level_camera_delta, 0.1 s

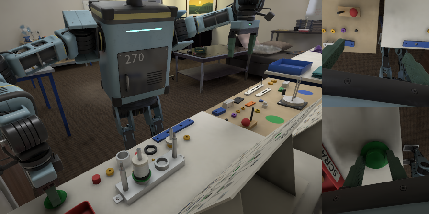R -318 437 348, 0 100 0, -65 0 76, 42. L 326 148 781, 0 100 0, -86 0 -51, 110. Base. Camera 462, -2 45 90, 100 4 0

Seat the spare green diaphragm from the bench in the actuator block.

R500500500500500500480 L500500500 B500500500
